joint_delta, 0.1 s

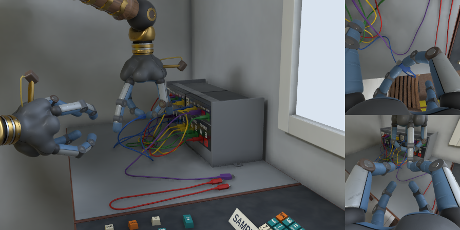R joints 59 82 -143 142 -61 -40 -111, 464 10 987, 54 82 -17, 52 -49 -70, 55, tips 0 -37 179, 37 0 179, 0 37 179, -37 0 178. L joints -62 99 105 116 -92 -72 95, 598 167 964, 0 0 -100, 84 -54 0, 10, tips 0 14 162, 115 0 177, 0 -16 162, -115 0 177. Torso joints 336. Base. Camera 727 -830 1209, -5 97 -23, 100 5 -3

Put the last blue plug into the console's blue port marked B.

R475516547484542510512499t500500500i500500500m500500500r500500500 L500500500500500500500490t500492495i501500500m500513492r500500500 B500500500
